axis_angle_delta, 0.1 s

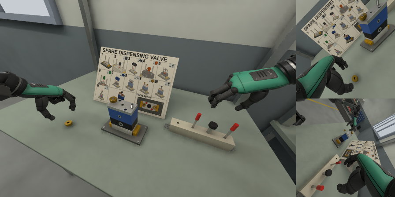R 377 -354 182, 25 -10 -96, 44 90 2, 64, tips 15 7 124, 23 86 125, 7 86 125, -10 40 66, -22 39 59. L 564 205 80, 1 0 -100, -68 73 0, 52, tips 15 -13 125, 24 -80 126, 6 -80 125, -10 -41 66, -21 -39 59. Base. Head -16 22. Camera 206 -25 375, 77 -25 -59, -26 -96 7

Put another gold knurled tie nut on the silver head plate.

right position: 0.0 0.0 0.0; gripper: 6.3; thumb: 0.0 -0.1 0.0; index: 0.0 0.0 0.0; middle: 0.0 0.1 0.0; ring: 0.0 0.0 0.0; little: 0.0 0.0 0.0
left position: 0.1 0.1 -1.6; rotation: 0.23 0.58 0.78 0.8; gripper: 5.2; thumb: 0.0 0.0 0.0; middle: 0.0 0.1 0.0; ring: 0.0 0.0 0.0; little: 0.0 0.0 0.0
base: 0.0 0.0 0.0
